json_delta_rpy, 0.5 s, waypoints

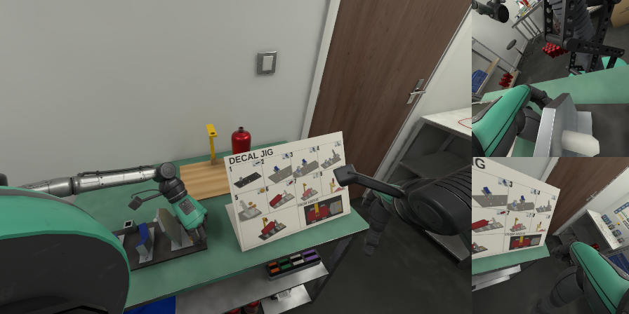R 424 -75 236, 0 0 -100, 100 0 0, 96, tips 15 -12 123, 21 106 124, 4 106 125, -13 107 122, -28 104 102. L 304 331 37, 0 0 -100, 20 98 0, 21, tips 15 -31 124, 24 -67 125, 6 -67 125, -10 -40 65, -21 -39 58. Base. Head 30 34. Camera 97 44 584, 69 41 -60, 50 -87 -2

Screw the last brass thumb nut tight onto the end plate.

{"right": {"position": {"x": 0.1, "y": 0.0, "z": 0.0}, "thumb": {"thumb_x": -0.1, "thumb_y": 0.0, "thumb_z": 0.0}}, "left": {"position": {"x": 0.8, "y": -0.5, "z": 0.2}, "rotation": {"roll": -0.1, "pitch": -0.1, "yaw": -18.5}, "grip": 0.04, "thumb": {"thumb_x": 3.2, "thumb_y": -27.0, "thumb_z": -11.7}, "index": {"index_x": -1.8, "index_y": 14.2, "index_z": -4.9}, "middle": {"middle_x": -0.2, "middle_y": 14.4, "middle_z": -5.2}, "ring": {"ring_x": 0.1, "ring_y": 0.0, "ring_z": -5.7}, "little": {"little_x": 0.5, "little_y": -0.1, "little_z": -4.0}}, "base": {"forward": 0.0, "left": -0.1, "turn_left": 0.0}}
